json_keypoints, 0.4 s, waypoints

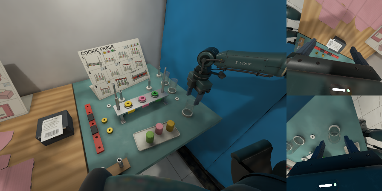R 432 -398 120, 0 0 -100, -99 13 0, 62. L 431 340 295, 0 0 -100, 88 48 0, 110. Base. Head -19 41. Camera 109 -27 511, 71 -24 -66, -33 -95 0
{"right": {"points": [431.6, -397.8, 239.7, 472.5, -403.3, 119.7, 390.8, -392.3, 119.7]}, "left": {"points": [431.5, 340.0, 415.5, 488.3, 371.1, 295.3, 374.5, 308.3, 295.6]}, "base": [0.0, 0.0, 0.000], "head": [-0.332, 0.721]}

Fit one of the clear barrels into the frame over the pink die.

{"right": {"points": [431.9, -396.9, 219.2, 472.8, -402.4, 99.2, 391.1, -391.4, 99.1]}, "base": [0.1, -0.1, 0.000], "head": [-0.334, 0.721]}
